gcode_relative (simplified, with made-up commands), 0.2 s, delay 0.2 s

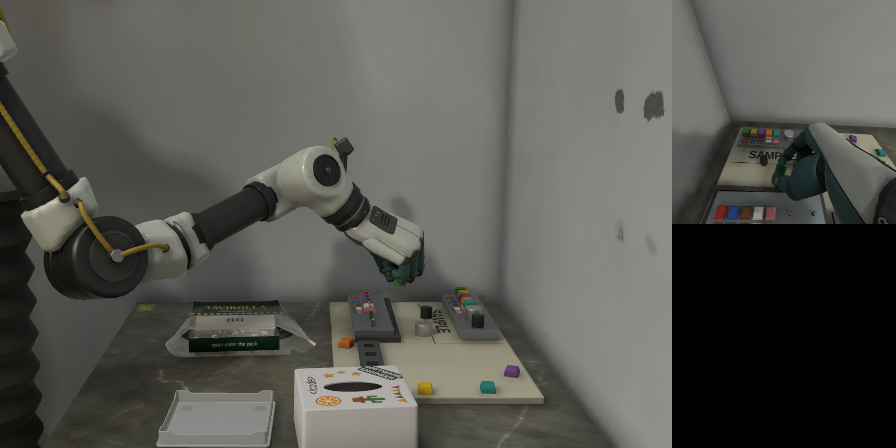R 592 -376 88, 46 25 -85, 47 -88 0, 4, tips 15 32 125, 16 59 126, 6 43 71, -10 40 63, -22 39 57. Camera -384 -1154 411, 72 67 -19, 68 -73 1

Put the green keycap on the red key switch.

G91 G1 X10.4 Y29.6 Z-8.9 A-0.2 B0.2 C4.7 S0.0
